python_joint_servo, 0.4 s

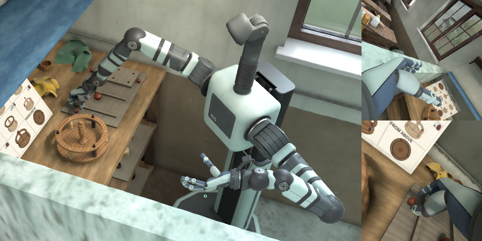R joints 123 40 -24 88 -3 11 16, 473 -580 45, 16 12 -98, 55 -84 -1, 18, tips 13 18 104, 13 61 105, 5 37 63, -8 34 56. L joints 151 103 64 141 36 1 33, 422 216 445, 34 -93 10, -92 -31 25, 81, tips 13 10 103, 18 -89 104, 3 -89 105, -11 -90 102. Torso joints 757. Base. Camera 1026 869 1553, -44 -54 -72, -83 55 9
right.servo_j([2.146, 0.701, -0.416, 1.527, -0.061, 0.193, 0.277])
right.gripper.move(0.018)
right.move_thumb(0.013, 0.018, 0.104)
right.move_index(0.013, 0.061, 0.105)
right.move_middle(0.005, 0.037, 0.063)
right.move_ring(-0.008, 0.034, 0.056)
left.servo_j([2.631, 1.805, 1.119, 2.467, 0.628, 0.010, 0.575])
left.gripper.move(0.081)
left.move_thumb(0.013, 0.010, 0.103)
left.move_index(0.018, -0.089, 0.104)
left.move_middle(0.003, -0.089, 0.105)
left.move_ring(-0.011, -0.090, 0.102)
torso.move(0.757)
base.move(0.000, 0.000, 0.000)

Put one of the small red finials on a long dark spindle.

right.servo_j([2.060, 0.710, -0.361, 1.479, -0.058, 0.212, 0.293])
right.move_ring(-0.008, 0.034, 0.055)
left.servo_j([2.632, 1.806, 1.120, 2.468, 0.629, 0.010, 0.575])
